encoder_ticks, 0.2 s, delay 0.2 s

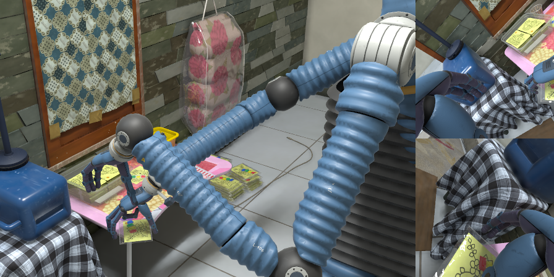R joints 74 -14 -92 56 30 -45 44, 698 440 283, 3 2 -100, 71 71 3, 110, tips 15 -21 141, 24 103 143, 6 104 142, -9 31 70. L joints 20 34 22 117 40 -87 -2, 628 578 523, 0 0 -100, -100 0 0, 116, tips 15 27 139, 23 -111 142, 6 -111 142, -11 -112 137. Torso joints 103. Camera -206 1378 1253, 50 -74 -45, -83 -56 1
2887,1889,997,2688,2389,1538,2546,110,15,-21,141,24,103,143,6,104,142,-9,31,70,2275,2434,2303,3374,2500,1054,2024,116,15,27,139,23,-111,142,6,-111,142,-11,-112,137,103

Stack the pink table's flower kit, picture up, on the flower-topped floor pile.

2888,1882,997,2679,2408,1527,2532,106,15,-17,141,24,101,143,6,101,142,-9,31,70,2275,2434,2303,3374,2500,1054,2024,116,15,27,139,23,-111,142,6,-111,142,-11,-112,137,103
